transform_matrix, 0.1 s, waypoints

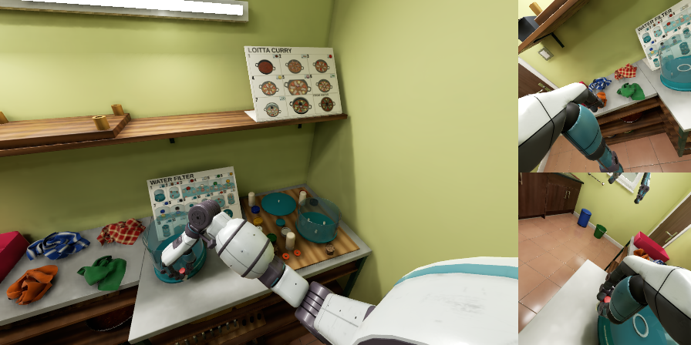R 602 -37 101, -1 0 -100, 18 98 0, 9, tips 22 44 152, 33 65 153, 9 80 154. L 550 371 286, 0 0 -100, -100 0 0, 119, tips 21 13 152, 30 -130 154, 6 -130 154. Base. Head -33 31. Camera 119 -50 761, 72 -47 -52, -55 -84 0
right matrix: -0.984 0.177 -0.005 0.602 0.177 0.984 -0.003 -0.037 0.005 -0.004 -1.000 0.101; gripper: 0.009; thumb: 0.022 0.044 0.152; index: 0.033 0.065 0.153; middle: 0.009 0.080 0.154
left matrix: 0.001 -1.000 -0.001 0.550 -1.000 -0.001 0.000 0.371 0.000 0.001 -1.000 0.286; gripper: 0.119; thumb: 0.021 0.013 0.152; index: 0.030 -0.130 0.154; middle: 0.006 -0.130 0.154
base: 0.000 0.000 0.000
head: -0.578 0.542

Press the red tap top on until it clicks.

right matrix: -0.984 0.178 -0.004 0.603 0.178 0.984 -0.002 -0.036 0.003 -0.003 -1.000 0.106; gripper: 0.000; thumb: 0.024 0.069 0.143; index: 0.031 0.056 0.150; middle: 0.008 0.066 0.148
left matrix: 0.000 -1.000 0.000 0.551 -1.000 0.000 0.000 0.371 0.000 0.000 -1.000 0.287
head: -0.573 0.543
